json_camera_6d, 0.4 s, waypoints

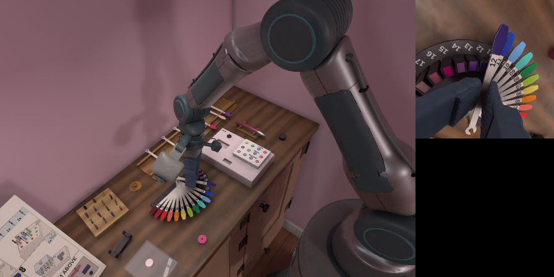R -51 134 849, -4 87 49, -27 46 -85, 7. Camera 768, -6 -68 -73
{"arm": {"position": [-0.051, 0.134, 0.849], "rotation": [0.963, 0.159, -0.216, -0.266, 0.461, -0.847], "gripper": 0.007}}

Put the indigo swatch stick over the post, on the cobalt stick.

{"arm": {"position": [-0.051, 0.138, 0.853], "rotation": [0.964, 0.164, -0.212, -0.262, 0.411, -0.873], "gripper": 0.004}}
